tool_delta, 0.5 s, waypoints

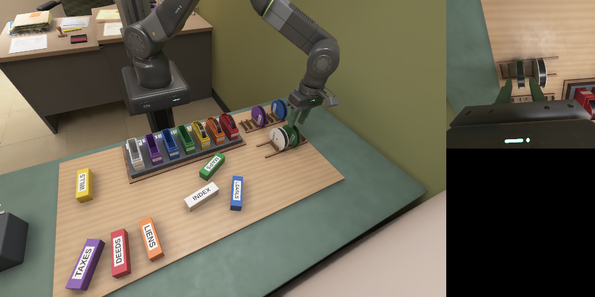R 277 456 535, -1 100 0, -90 0 -43, 36. Base. Camera 575, 3 75 66, 100 -4 0

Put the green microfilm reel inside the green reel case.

R499502522500500500500 B500500500
